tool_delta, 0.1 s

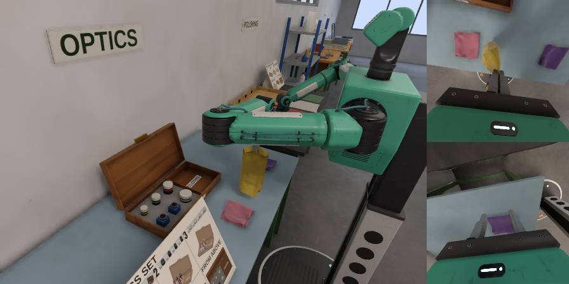R 426 689 1408, -7 99 -11, 89 1 -46, 50. L 227 570 993, 0 100 0, 46 0 89, 2. Base. Camera 829, 3 48 88, 100 -6 0

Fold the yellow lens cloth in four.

R510497504500499500500 L503452500501500500498 B500499501
